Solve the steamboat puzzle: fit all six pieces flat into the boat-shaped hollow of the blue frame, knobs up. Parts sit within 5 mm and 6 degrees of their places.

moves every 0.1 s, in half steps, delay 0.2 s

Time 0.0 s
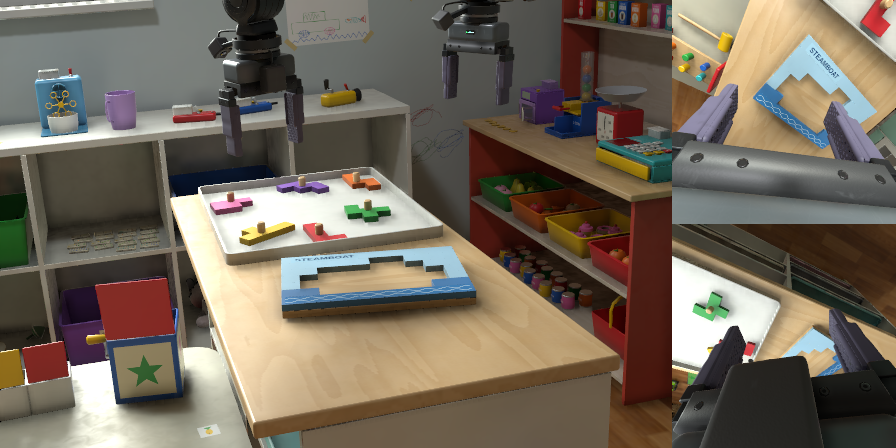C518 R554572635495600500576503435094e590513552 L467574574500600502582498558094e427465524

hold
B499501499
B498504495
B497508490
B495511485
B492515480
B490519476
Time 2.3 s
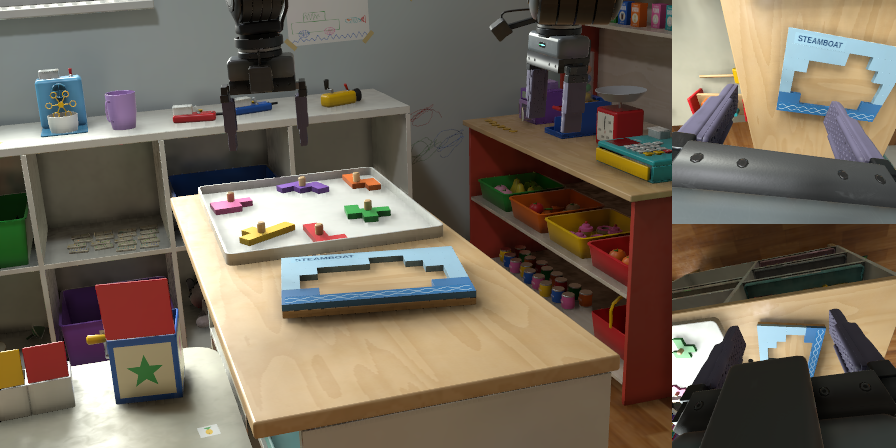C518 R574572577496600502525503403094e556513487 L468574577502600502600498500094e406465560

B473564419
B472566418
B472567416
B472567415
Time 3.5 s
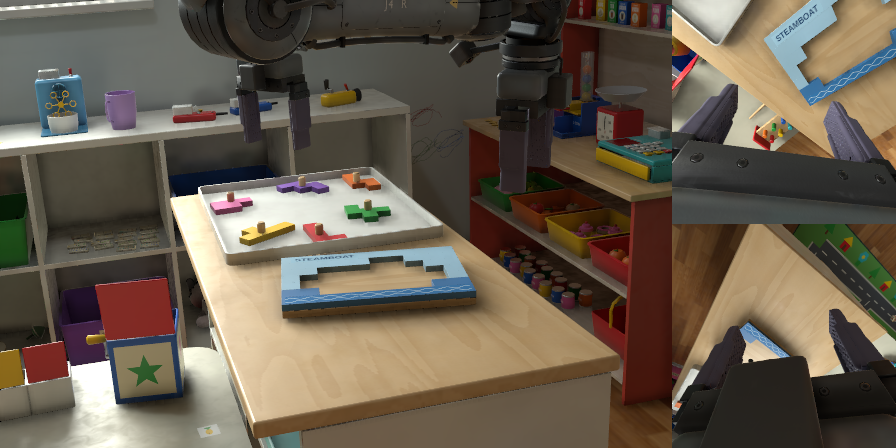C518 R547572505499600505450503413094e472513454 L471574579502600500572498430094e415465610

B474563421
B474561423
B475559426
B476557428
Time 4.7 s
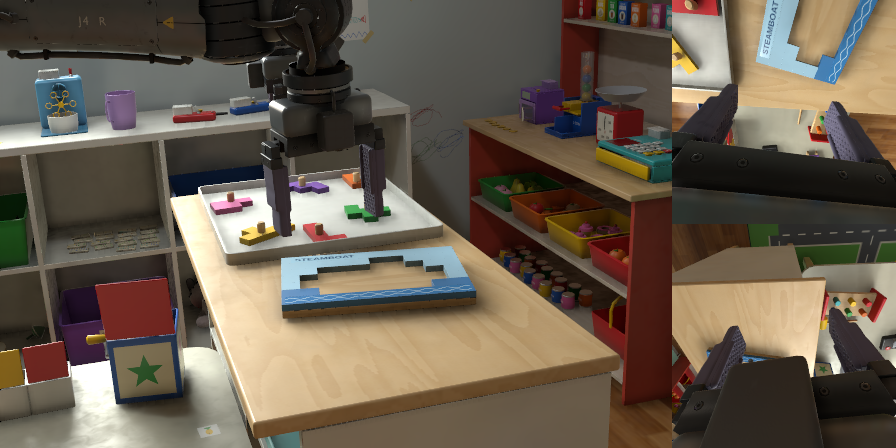C518 R489572474502600504408503462094e398513479 L474574579502600499514498401094e449465637

B485531460
B487527464
B489524469
B490521474
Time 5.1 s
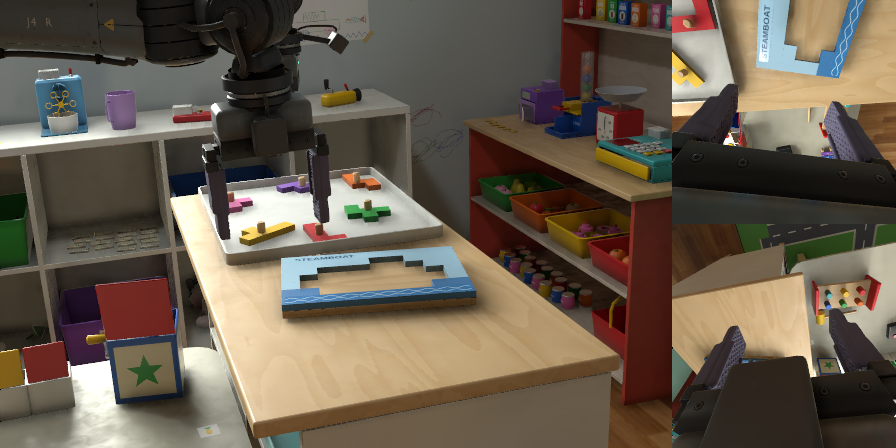C518 R475572472502600504403503475094e385513491 L475574579502600498500498400094e458465640

B492517478
B493513483
B495509488
B497506493
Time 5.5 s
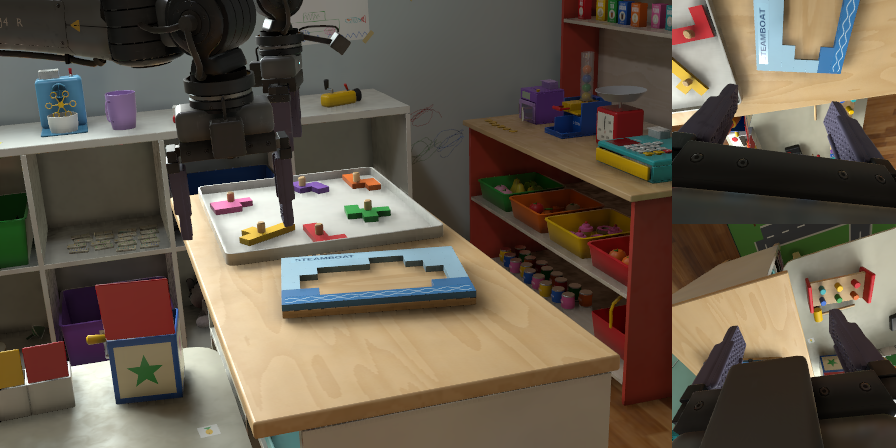C518 R466572472503600504401503484094e379513498 L475574578501600498491498400094e464465641

hold
hold
hold
hold
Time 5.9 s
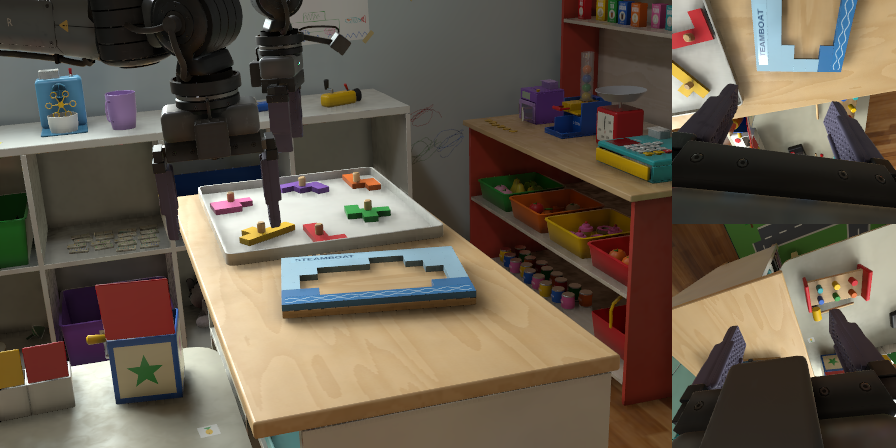C518 R464572473503600504401503486094e377513501 L475574578501600498489498401094e465465641

hold
hold
R500508500e500508500 L500508500e500508500
R500520500e500520500 L500520500e500520500
R500534500e500534500 L498534500e500534500
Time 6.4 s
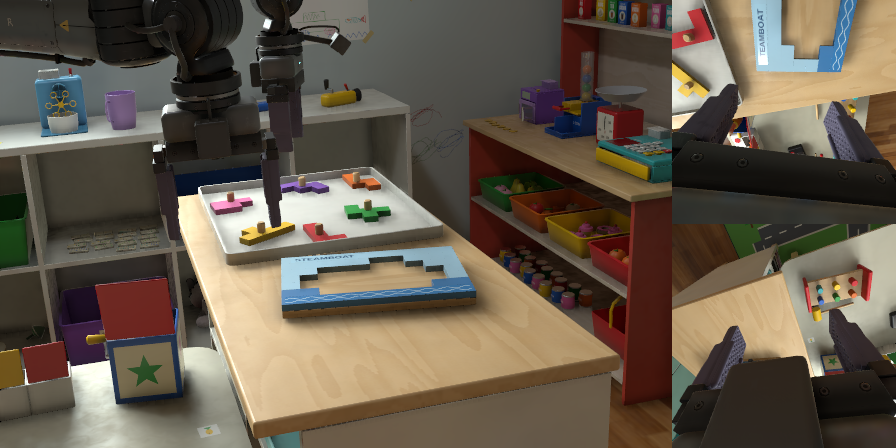C518 R464572472503600504401503486094e377513501 L475574578501600498489498401094e465465641

R500544500e500542500 L500544500e500542500
R500552500e500544500 L500552500e498548498
R500550500e500542500 L500550500e498546498
R500546500e500540500 L500546500e500544500
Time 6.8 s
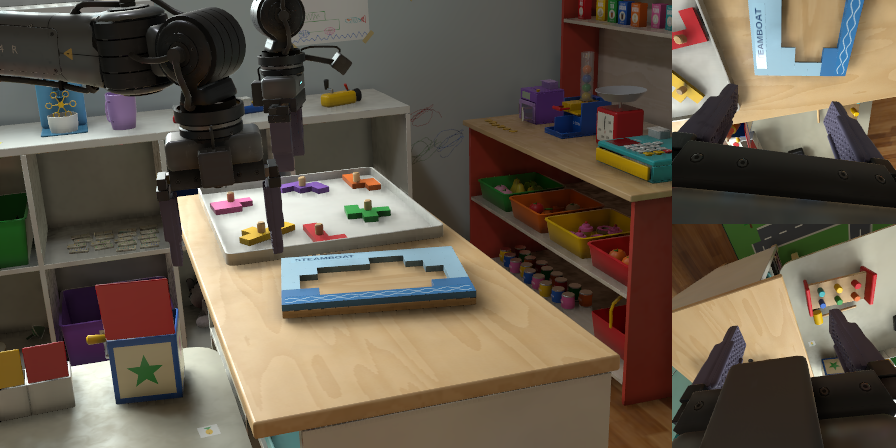C518 R464580472503600504401503486094e377520501 L475582578501600498489498401094e465472641

R500542500e500540502 L500542500e500542500
R500538500e500542502 L500538500e500540502
R500540502e500542500 L500540500e500540500
R500540500e498542500 L500540500e500540500
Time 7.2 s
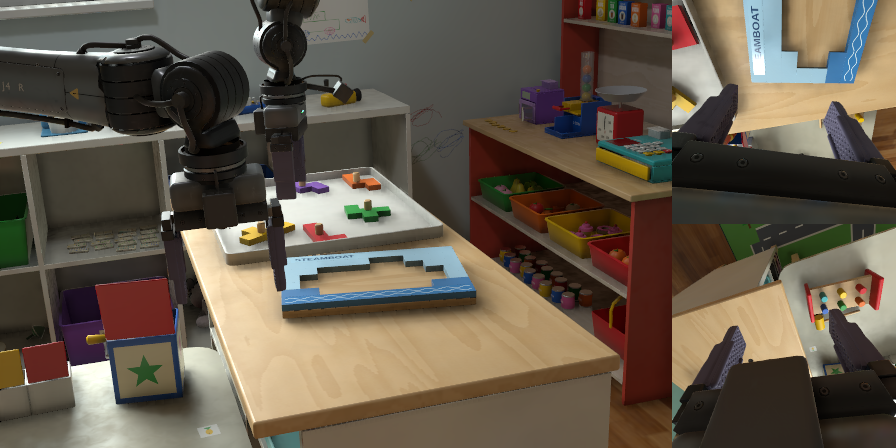C518 R464591472503600504401503486094e377529501 L475592578501600498489498401094e465482641

R498542500e500542500 L500542500e500542500
R500540500e500542500 L500540500e500542500
R500540500e500542500 L500540500e500540500
R500540498e500542500 L500540500e500540500
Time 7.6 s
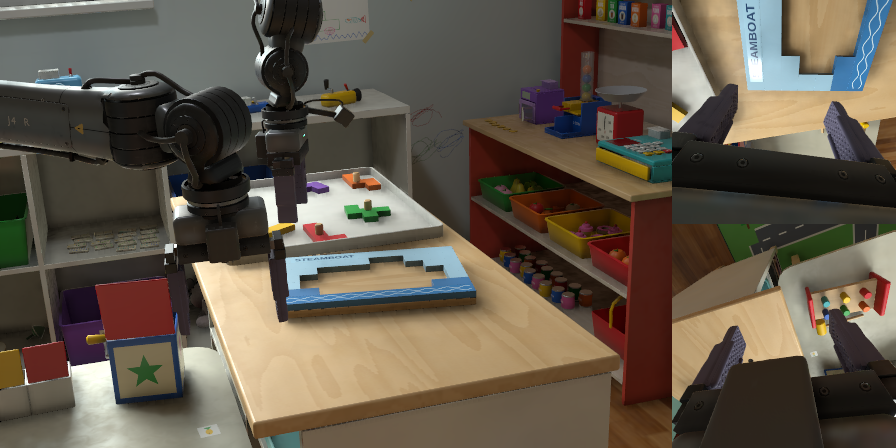C518 R464600472503600504401503486094e377538501 L475602578501600498489498401094e465491641

R500536500e500542500 L500536500e500538502
R500526502e498540500 L500526500e501532504
R500514500e498524500 L500512500e502518502
hold
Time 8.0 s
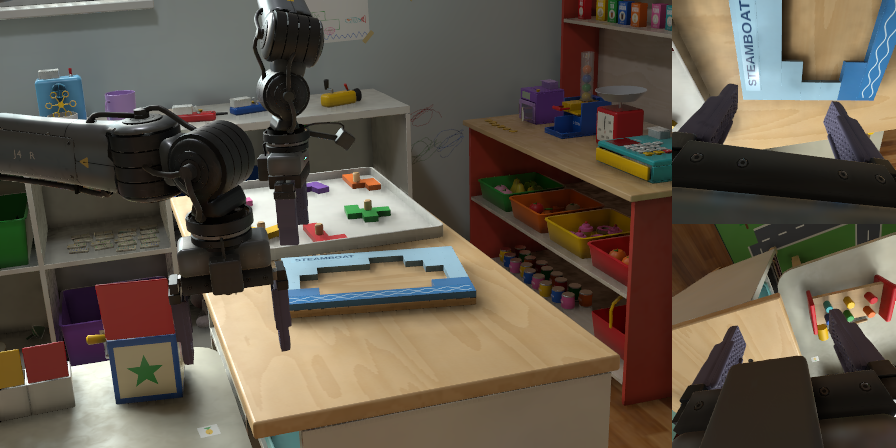C518 R464608472503600504401503486094e377547501 L475610578501600498489498401094e465500641

hold
L502502500
hold
hold
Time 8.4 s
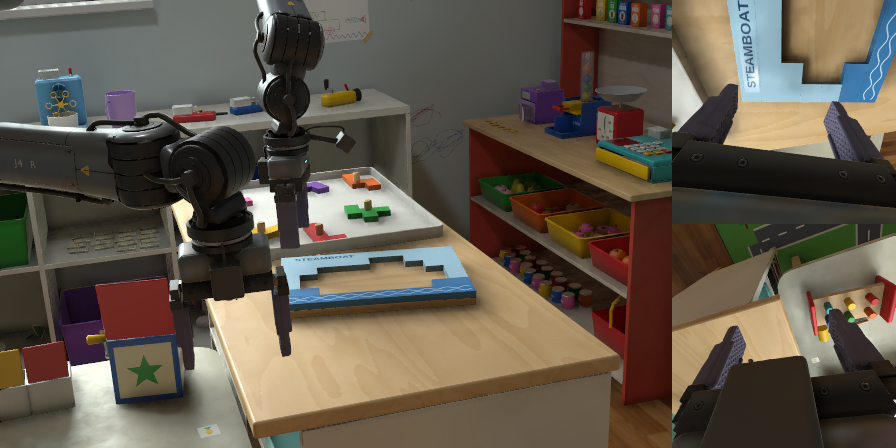C518 R464609472503600504401503486094e377551501 L475610578501600498489498401094e465502641

hold
L495502495498502502500
L490504490497504503500
L483506486495506503500e495514503
R500500500 L478506479493506505500e492522506
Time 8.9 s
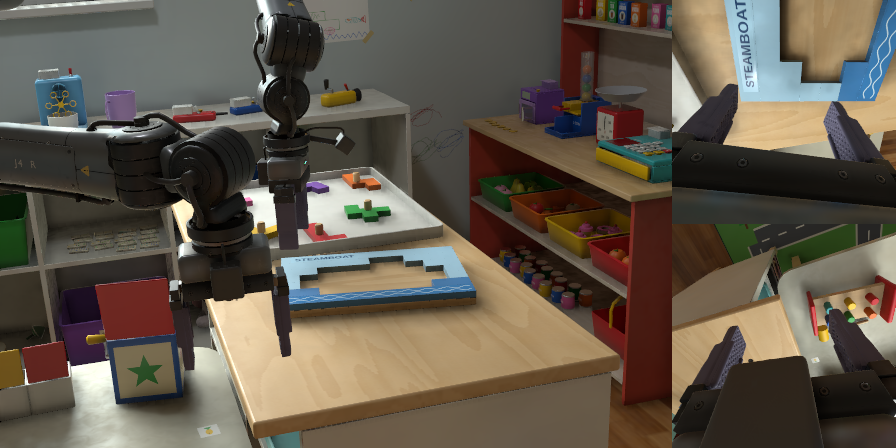C518 R464609472503600504401503486094e377550501 L475611578501600497488497401094e465502641

L471508475490508506500e490526508
L468508468488512508500e488530508
L465508465486512507500e486532509
L461508463484512507500e483536513
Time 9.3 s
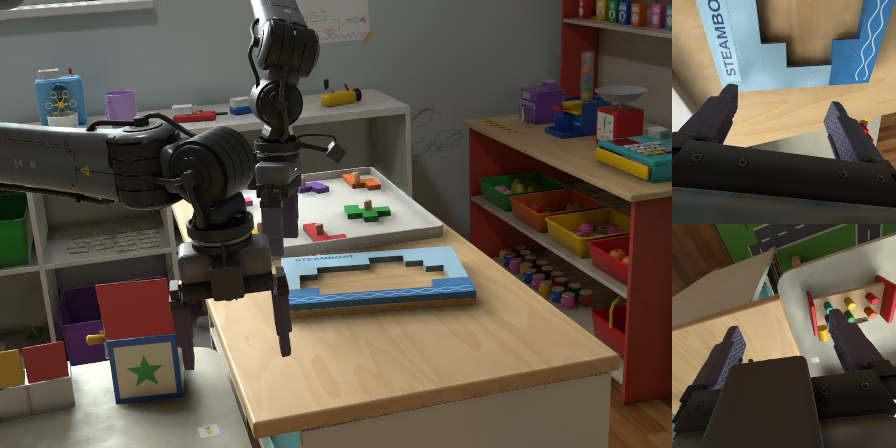C518 R464609472503600504401503486094e377551501 L470612573497600493484492402094e464506642

L460506460482514508500e478542516
L458504460480516508500e476542517
L460502460478514507500e473542519
L464500461476514505500e468544522
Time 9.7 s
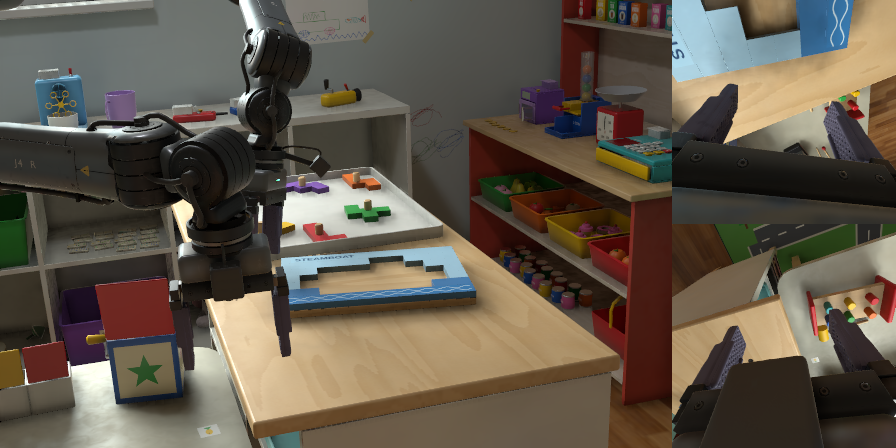C518 R464609472503600504401503486094e377550501 L461614564489597480473477406094e460514644

L469496466475514503500e464546525
L474494472475512501500e461544528
L481496477475510501500e458544530
L487494483476508499500e454542533
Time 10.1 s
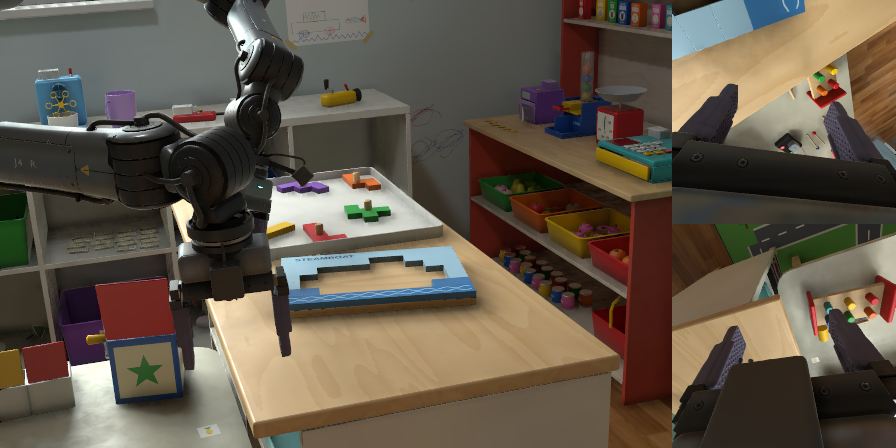C518 R464609472503600504401503486094e377550501 L453613556483592464464460415094e453524649

L494494492477508495500e449538536
L502494500477506491500e444534539
L510496510478504489500e442532540
L518498522481504485500e441528542
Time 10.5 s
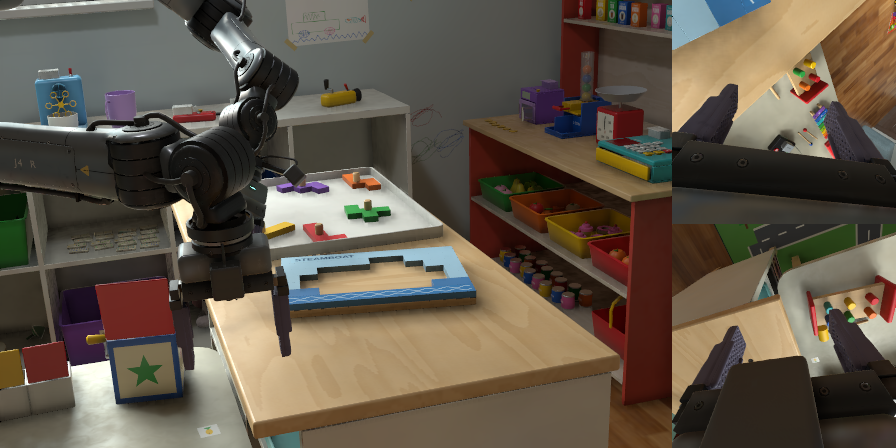C518 R464609472503600504401503486094e377550501 L451612553483585450458447426094e443533656

L523500534485502484500e441522542
L529502545488500481500e439516544
L531504554490500479500e437510543
L533504565495500478500e439506542
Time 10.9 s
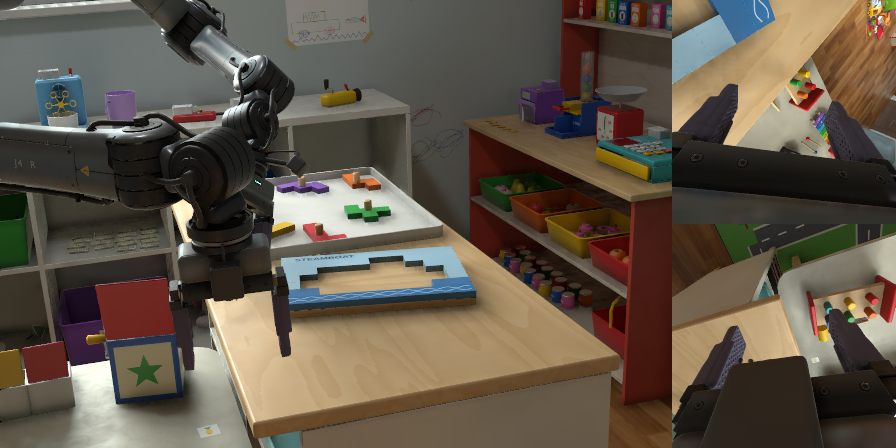C518 R464609472503600504401503486094e377550501 L455611559490579439450443435094e430539665

L535506573497500477500e439502542
L535506580501500476500e441496542
L532504585503500476500e444490539
L531502589507500477500e447488537
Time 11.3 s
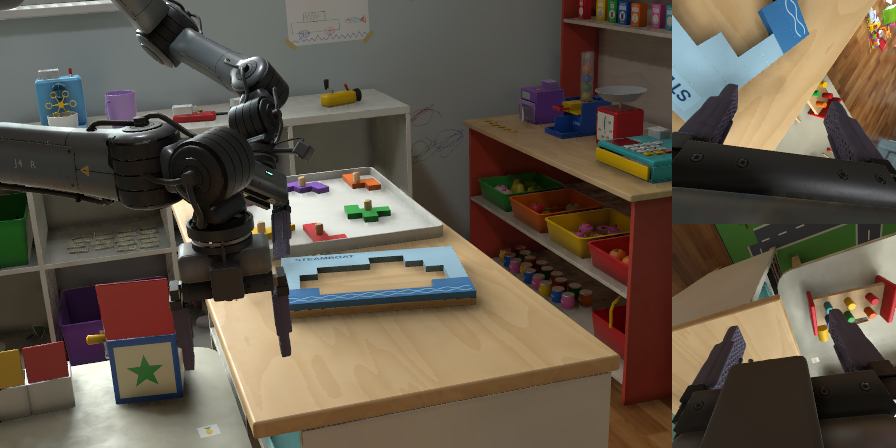C518 R464609472503600504401503486094e377550501 L462612572502577436442449437094e417540674

L530502593509502477500e451484536
L526500592511502478500e455482535
L525498590511502478500e456480531
L520496584513504480500e461478528
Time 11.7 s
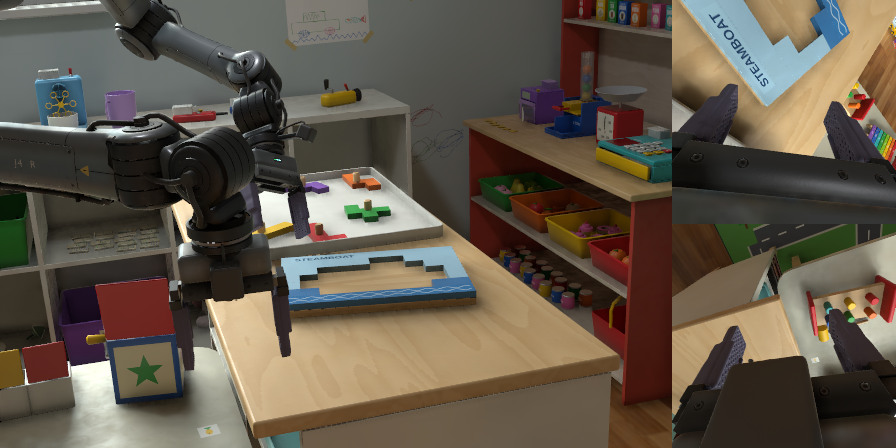C518 R464609472503600504401503486094e377550501 L469613594517579441432466435094e405538683

L519494580515504481500e466478525
L518492576514504483500e468478524
L513492569511504486500e473480521
L511490560511504486500e478480518
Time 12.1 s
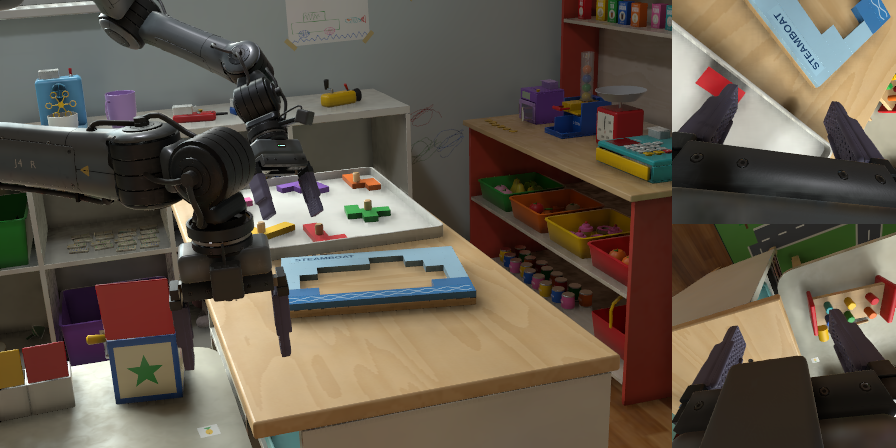C518 R464609472503600504401503486094e377550501 L474611613528581448426483435094e397533689

L511490552511504488500e480484514
L509492541510502492500e485486511
L505494532508502494500e490490508
L503496523505502495500e492492506
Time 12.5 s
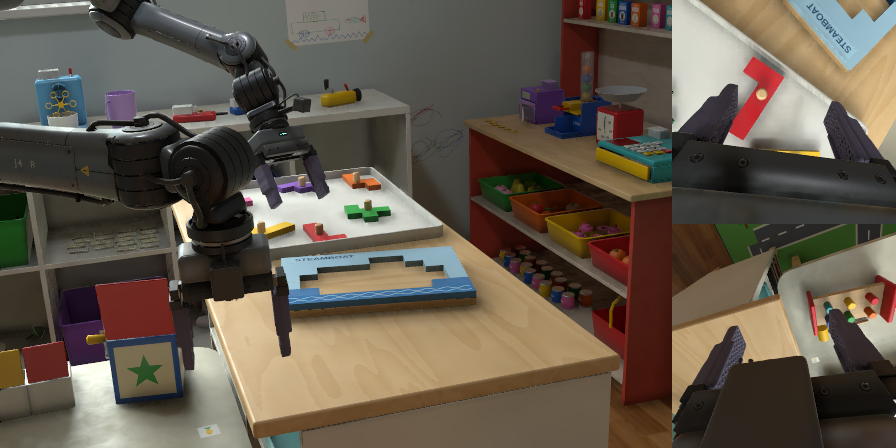C518 R464609472503600504401503486094e377550501 L476610625533582453423494436094e392528693

L501498513e495496503
L501498504
hold
hold
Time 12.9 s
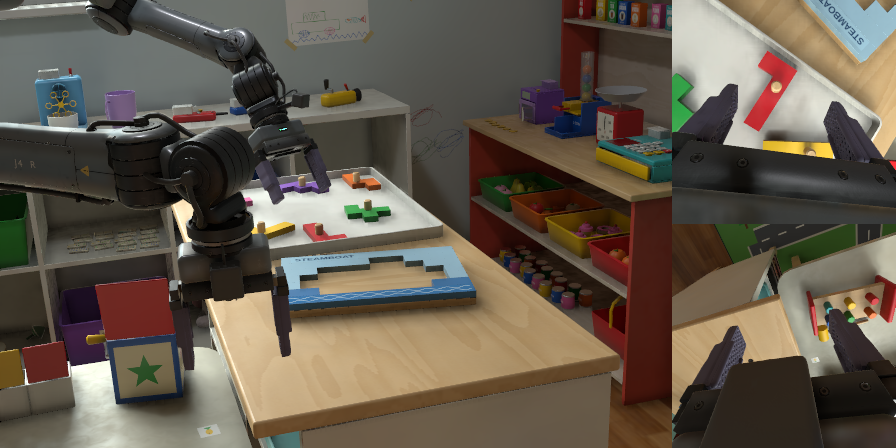C518 R464609472503600504401503486094e377551501 L477608630536582456423500437094e390527695

L509512498500500500460
L518524494500500500460
L523530489500500500460
L521532488
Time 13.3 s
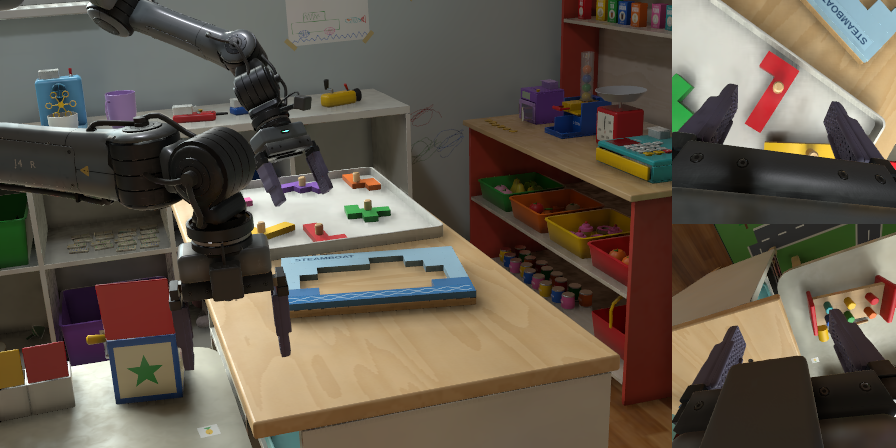C518 R464609472503600504401503486094e377551501 L478610630536582456423500437094e390527694

L518534486500500500460
L512534484500500500460
L509528486500500500465
L509522488
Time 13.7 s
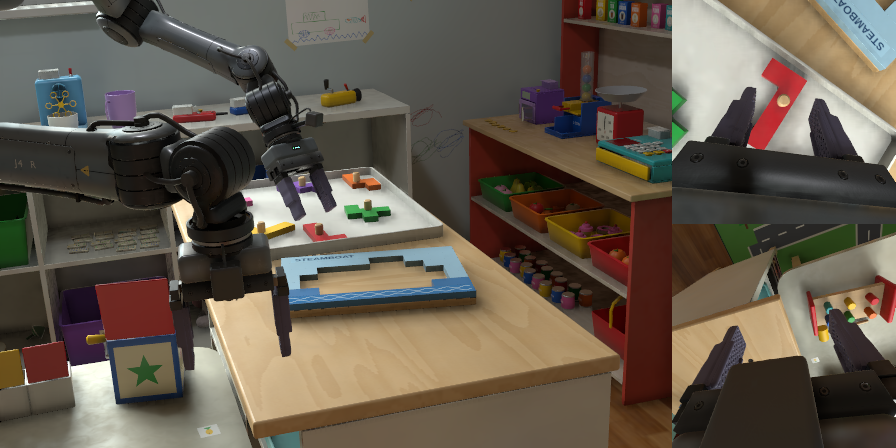C518 R464609472503600504401503486094e377551501 L482618627535582456423500437052e395532690

L508516492
L505510495
L502506498
L500504500
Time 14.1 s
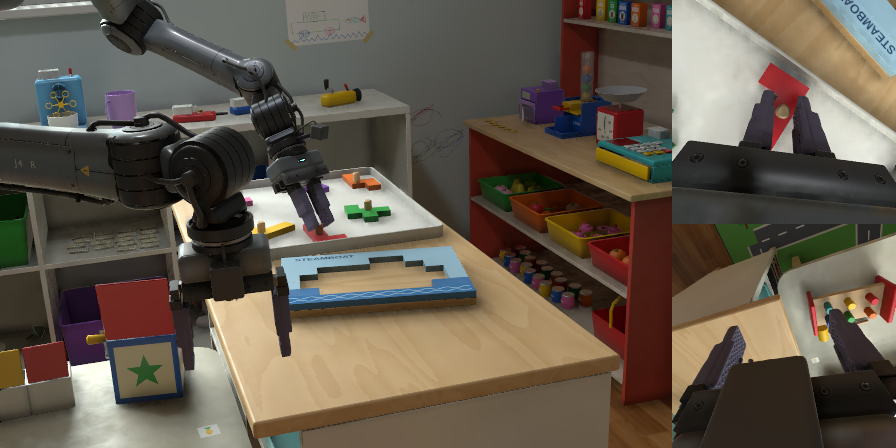C518 R464609472503600504401503486094e377551501 L484622625536582456423500437024e398535687

hold
hold
L500500498500500500476
hold
L500500500
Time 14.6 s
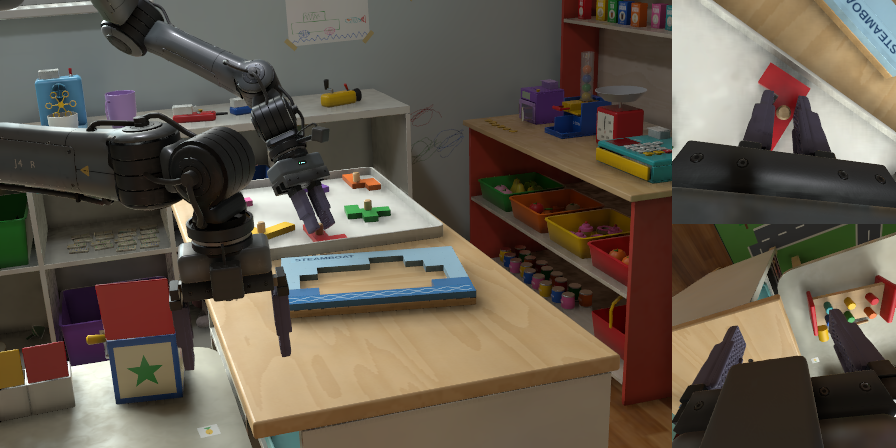C518 R464609472503600504401503486094e377551501 L484623624536582456423500437024e398536686

hold
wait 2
L500498500
L500490500
L500478500
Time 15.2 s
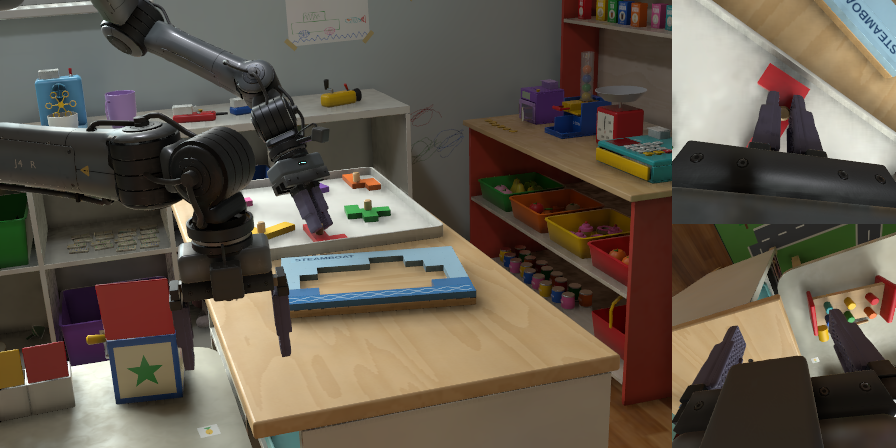C518 R464609472503600504401503486094e377551501 L485623624535582456423500437014e398536686

L500464500e495488511
L500454500e495484513
L502456500e497482514
L502466500
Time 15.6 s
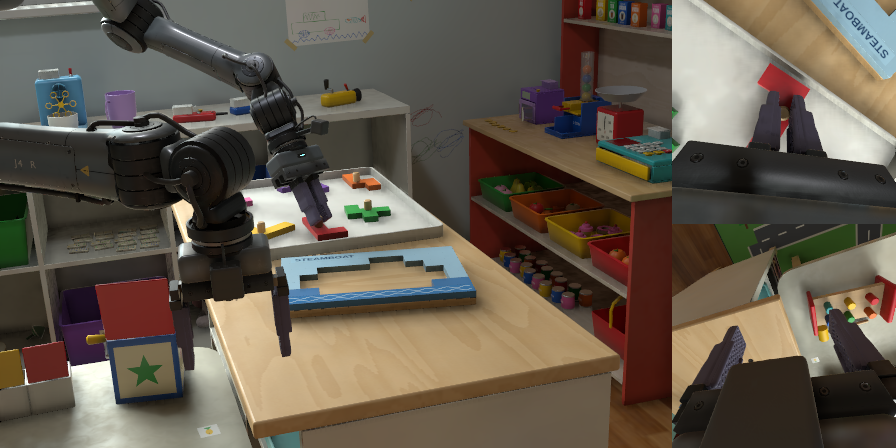C518 R464609472503600504401503486094e377551501 L484618624536582456423500437014e398534688

L500482500
hold
hold
hold
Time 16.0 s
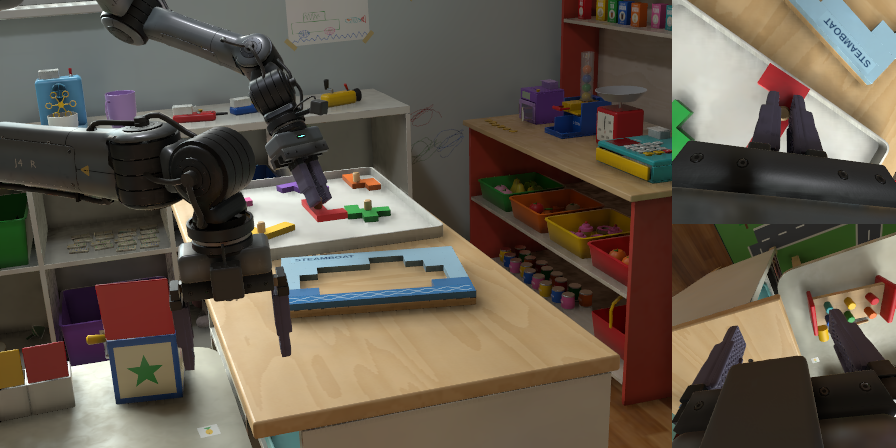C518 R464609472503600504401503486094e377550501 L485611624535582456423500437014e398531690

L503498497500496498500
L505498489500492498500
L507496479500484500500
L513492468500476500500
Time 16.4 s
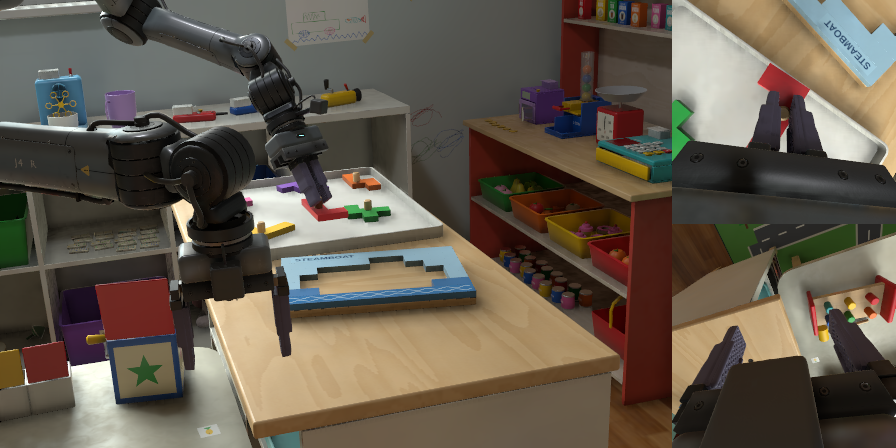C518 R464609472503600504401503486094e377550501 L485610624537582457424500435014e397531690

L517492461500468500500
L518494457500466500500
L518494455500464500500
L518492455500464500500
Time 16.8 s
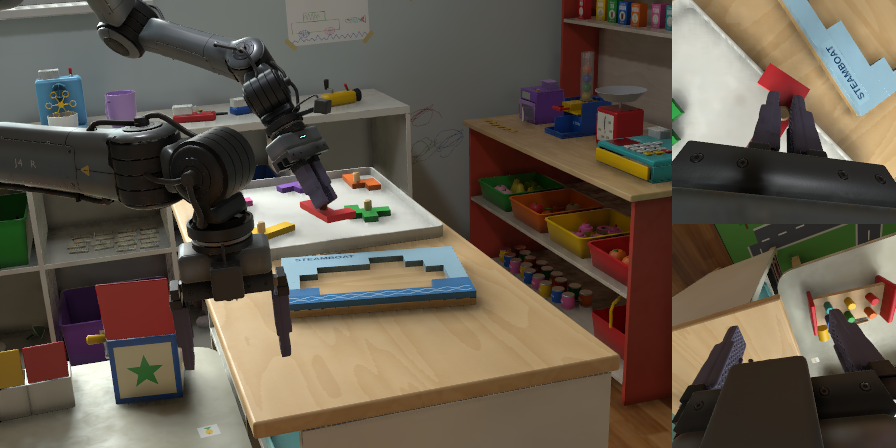C518 R464609472503600504401503486094e377550501 L488609617545582465438500421014e396537686

L518494455500464500500e499546449
L518496455500464498500e500544445
L516498454500464498500
L516498454500464500500
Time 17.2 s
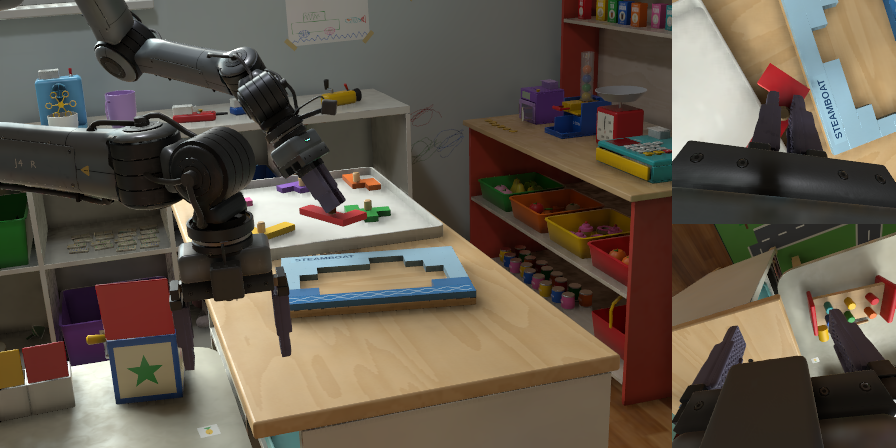C518 R464609472503600504401503486094e377550501 L492608608551583477459500409014e396546676

L518500457500464500500
L518502457500464500500
L516502456500464500500
L516502454500466500500
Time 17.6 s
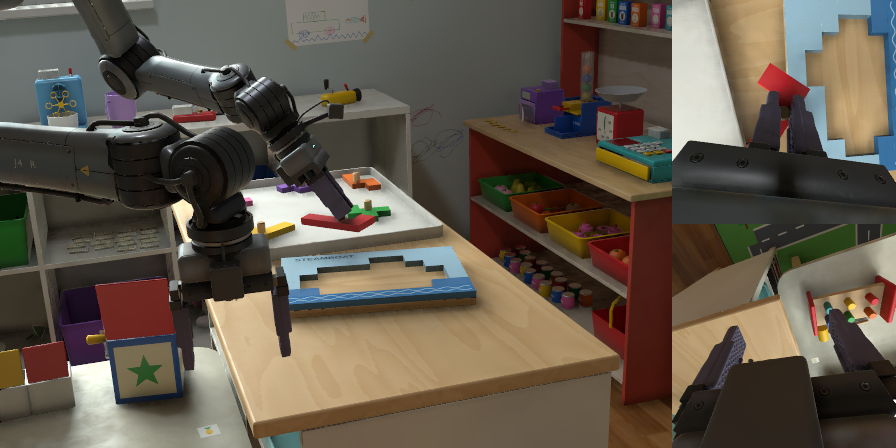C518 R464609472503600504401503486094e377550501 L496608597556582494489500401014e400553665

L518504457500466500500
L518506457500464500500
L516508456500464500500
L516508458500466500500
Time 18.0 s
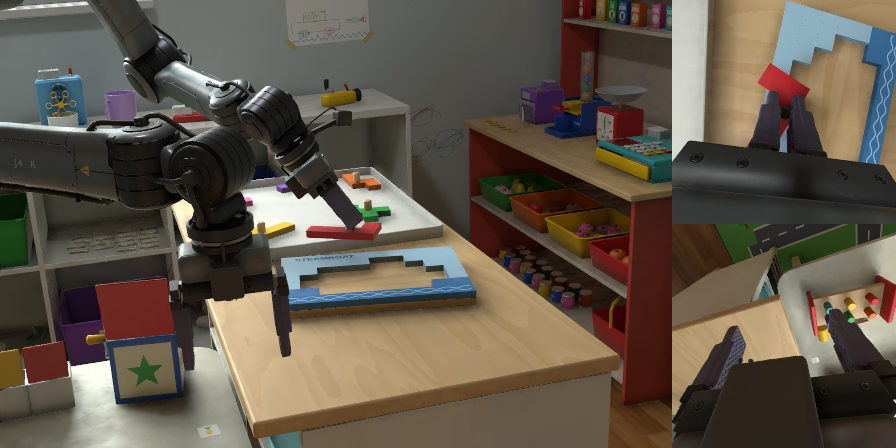C518 R464609472503600504401503486094e377550501 L499609587556583509516500401014e413554656

L512506464500472500500
L510504472500478500500
L506504481500484500500
L503502488500490500500
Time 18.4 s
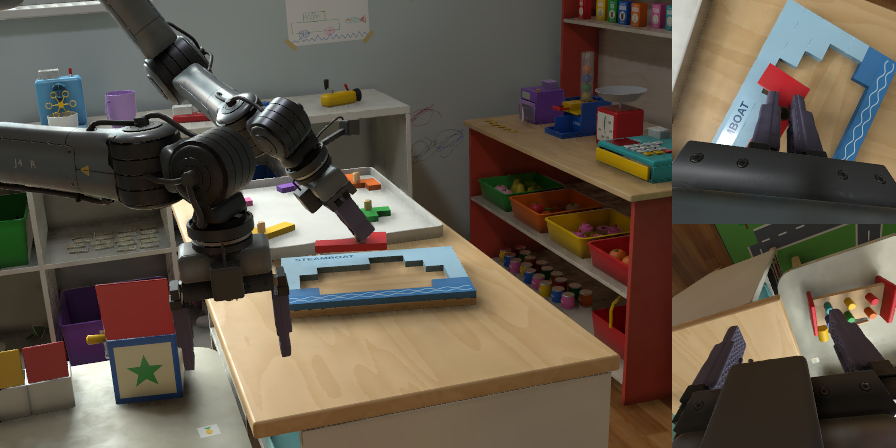C518 R464609472503600504401503486094e377550501 L502610579553582521537500407014e425553643

hold
hold
hold
L501512504
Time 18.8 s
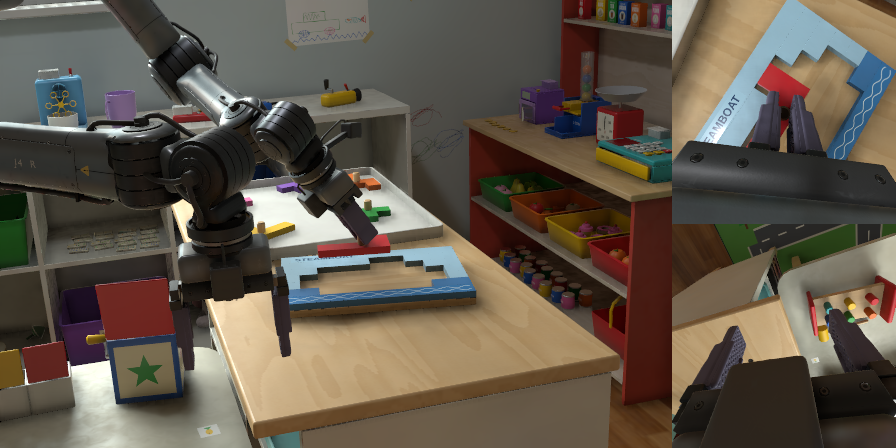C518 R464609472503600504401503486094e377550501 L503611576551582525545500410014e428552638

L501524506
L499526506
L500524502
L500520500
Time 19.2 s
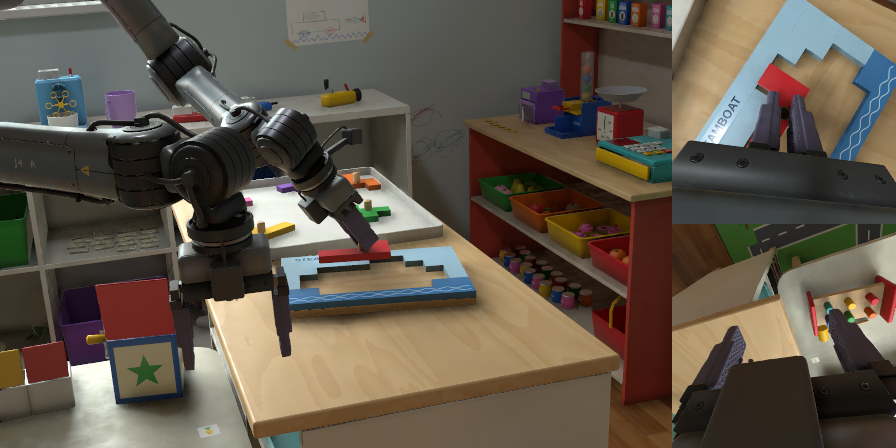C518 R464609472503600504401503486094e377550501 L503614577551582525544500410014e427553637

L500516498
L500514500
L500510502
L495508505
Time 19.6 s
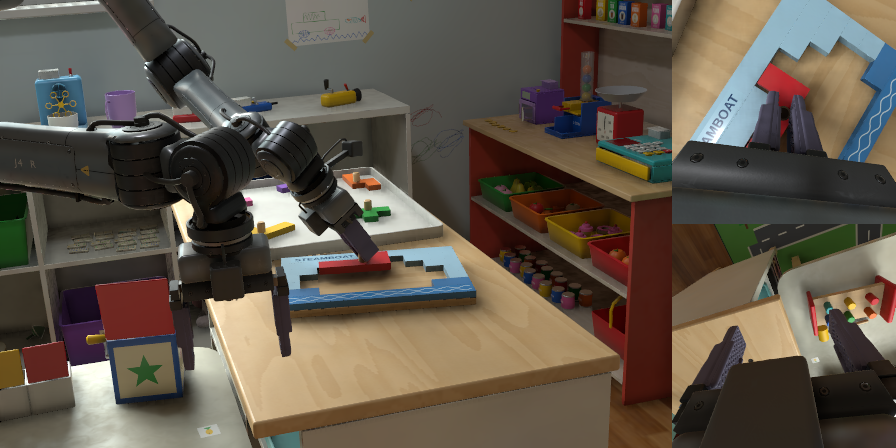C518 R464609472503600504401503486094e377550501 L503619577551582525544500410014e427553636

L492506506
hold
hold
hold
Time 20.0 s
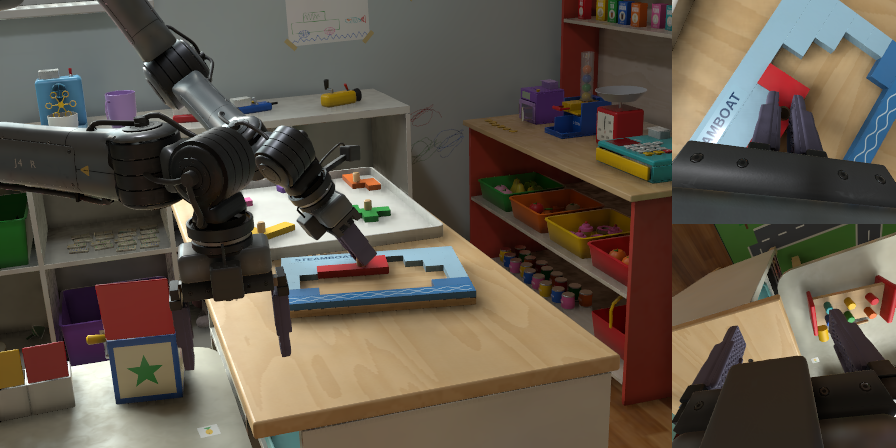C518 R464609472503600504401503486094e377550501 L502620578551582525544499410014e426554637

L499504504502500500510
L499504504502500500507
hold
hold
hold
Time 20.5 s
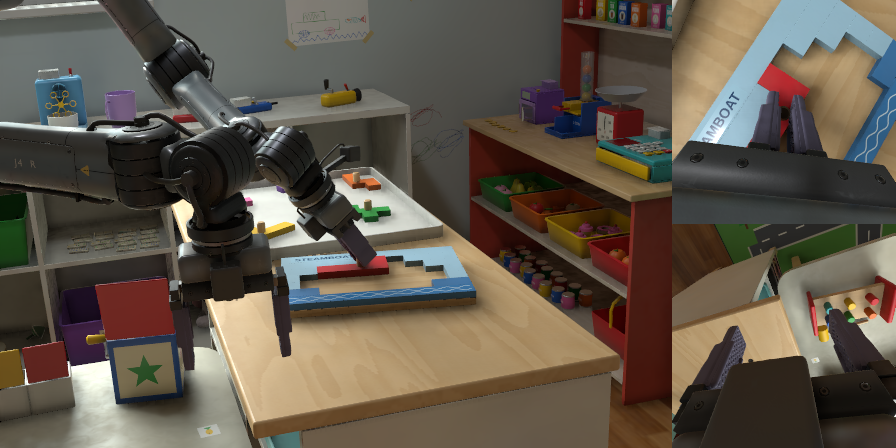C518 R464609472503600504401503486094e377550501 L502620578551582525544500410014e426554637

hold
hold
hold
L500482500
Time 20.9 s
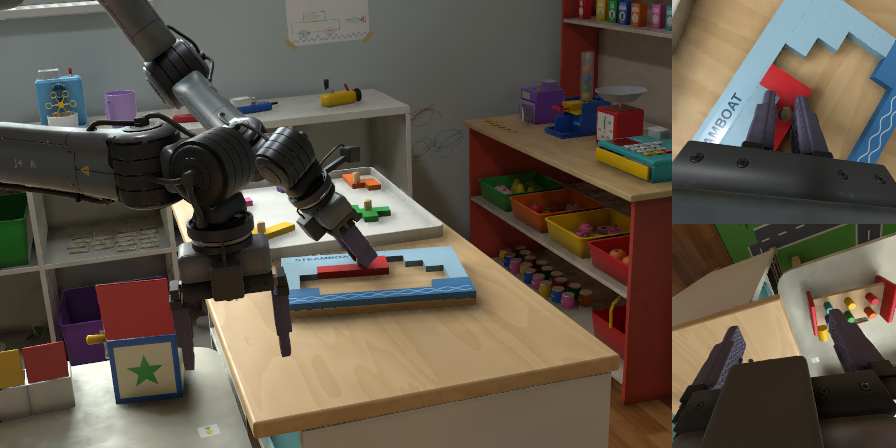C518 R464609472503600504401503486094e377550501 L502621579551582525544500410021e426554637

L500464500
L500458502
L498460508500498500515
L492468527500494498500
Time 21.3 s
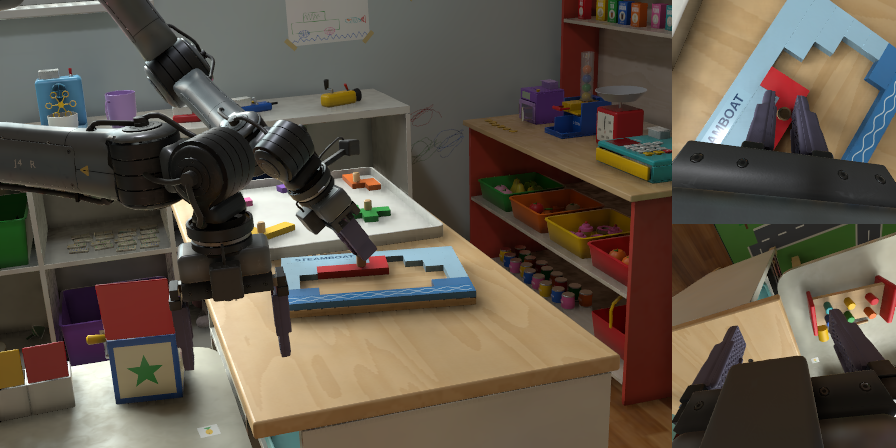C518 R464609472503600504401503486094e377550501 L502618578551582525544500410021e427553638

L487478548501492496500
L481486576503490495500
L475490593506486493500
L473494603506484493500
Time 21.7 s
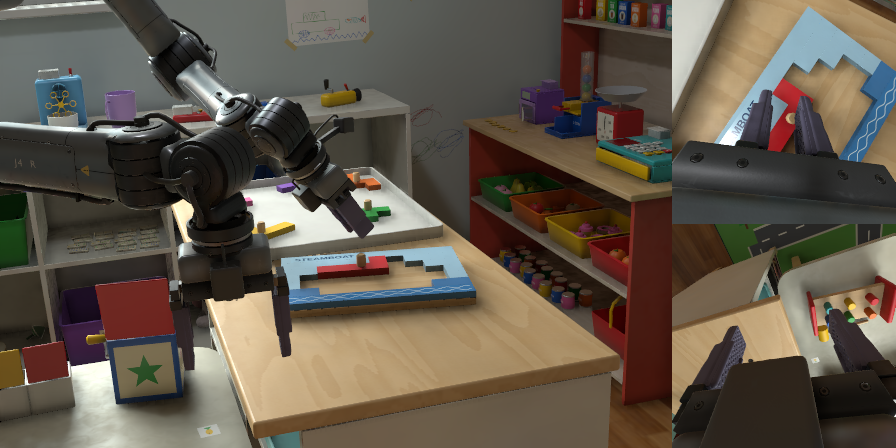C518 R464609472503600504401503486094e377550501 L501610584551581527547499412034e427551645

L472494606506484493500
L472494606506484493500
L472496606506482493500
L472496606505482495500e482464560
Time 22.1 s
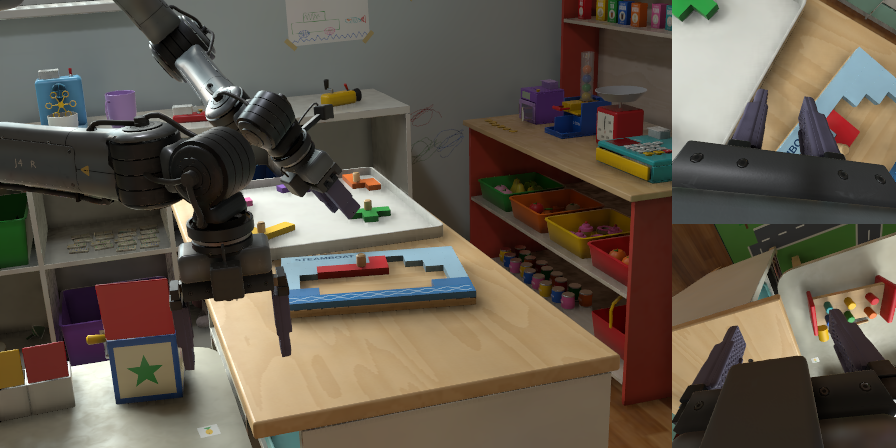C518 R464609472503600504401503486094e377550501 L495608606552578536557500418036e425544662

L472498606505484495500e481464555
L470500606506484493500
L471500608506484493500
L472502606508484494500
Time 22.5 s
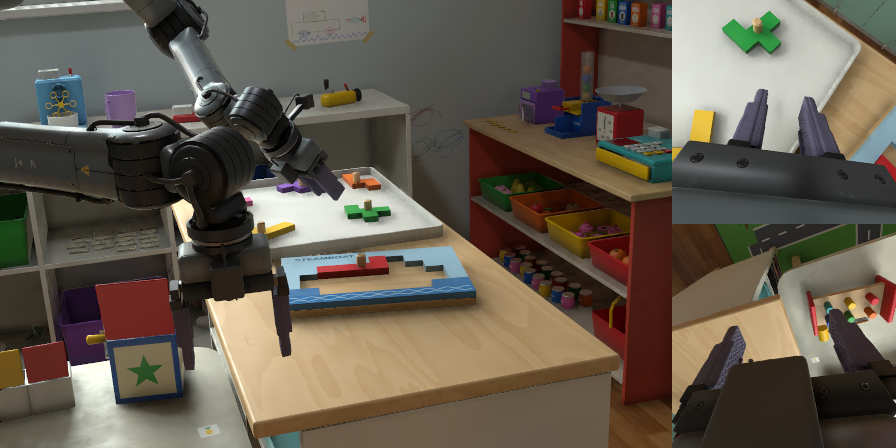C518 R464609472503600504401503486094e377550501 L489607627550574544566500425036e420536676

L470504606507482495500
L472504606507482495500
L470508608507484495500
L471508608508484494500
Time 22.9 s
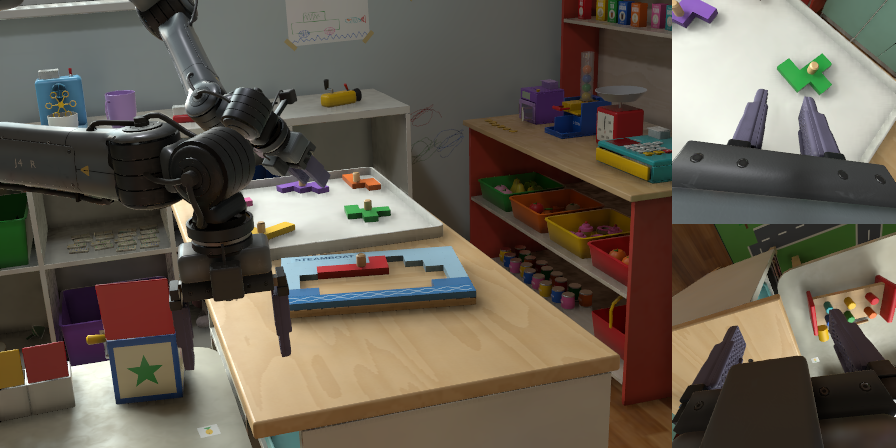C518 R464609472503600504401503486094e377550501 L482607653547569555576500435036e414529687

L470510606508484494500e449496519
L471510602507484495500
L470512598507484497500
L476512587507486497500
